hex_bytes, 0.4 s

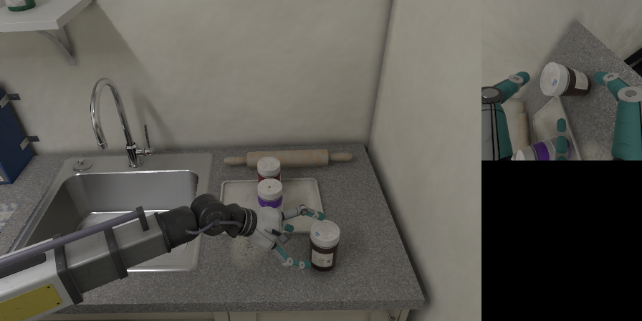R 103 693 614, 82 54 20, -52 84 -12, 111, tips 0 -63 146, 55 32 147, -55 31 146. Camera 1717, -4 60 80, 100 6 0

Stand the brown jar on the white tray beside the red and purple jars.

7FF7669D47748027FD380800800800800800800800800800
